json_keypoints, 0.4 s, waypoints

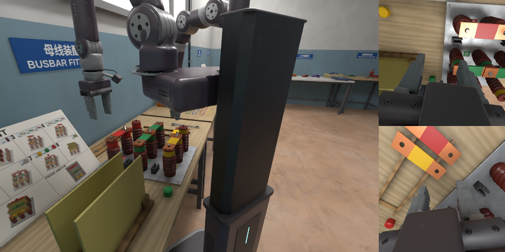R 431 -83 995, -1 0 -100, -100 -1 1, 47. L 271 327 1136, 1 1 -100, 56 -83 0, 56. Base. Camera -429 407 1351, 76 -52 -39, -56 -83 1
{"right": {"points": [432.3, -82.5, 1114.7, 464.7, -82.2, 994.5, 398.2, -83.1, 994.9]}, "left": {"points": [270.2, 325.8, 1256.3, 292.4, 295.3, 1136.2, 250.2, 358.4, 1136.4]}, "base": [0.0, 0.0, 0.000]}

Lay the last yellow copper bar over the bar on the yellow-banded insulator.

{"right": {"points": [478.0, -104.3, 1047.2, 504.5, -83.4, 927.3, 452.5, -124.9, 927.0]}, "left": {"points": [269.8, 325.2, 1256.4, 291.9, 294.9, 1136.3, 249.7, 358.0, 1136.6]}, "base": [0.0, 0.2, -0.001]}
